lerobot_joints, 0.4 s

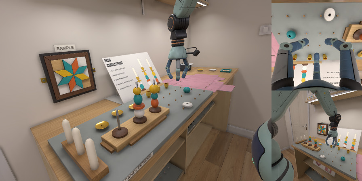R joints 27 24 109 6 41 -91, 406 -206 945, 0 1 -100, 50 86 1, 52, tips 0 -34 147, 29 17 147, -30 17 147. Torso joints 287. Base. Camera 87 421 1109, 68 -67 -31, -72 -69 -9
{"j1.pos": 26.6, "j2.pos": 24.4, "j3.pos": 108.8, "j4.pos": 5.8, "j5.pos": 41.1, "j6.pos": -90.6, "grip.pos": 36, "thumb_x.pos": 0.0, "thumb_y.pos": -33.9, "thumb_z.pos": 146.6, "index_x.pos": 29.2, "index_y.pos": 17.1, "index_z.pos": 146.5, "middle_x.pos": -29.5, "middle_y.pos": 16.9, "middle_z.pos": 146.8, "t1.pos": 286.6, "forward.pos": 0.0, "left.pos": 0.0, "turn_left.pos": 0.0}

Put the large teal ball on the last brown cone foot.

{"j1.pos": 35.3, "j2.pos": 33.7, "j3.pos": 99.5, "j4.pos": 6.5, "j5.pos": 41.5, "j6.pos": -99.8, "grip.pos": 37, "thumb_x.pos": 0.0, "thumb_y.pos": -34.0, "thumb_z.pos": 146.6, "index_x.pos": 29.5, "index_y.pos": 17.4, "index_z.pos": 146.5, "middle_x.pos": -30.0, "middle_y.pos": 17.4, "middle_z.pos": 146.8, "t1.pos": 286.6, "forward.pos": 0.0, "left.pos": -0.1, "turn_left.pos": 0.0}
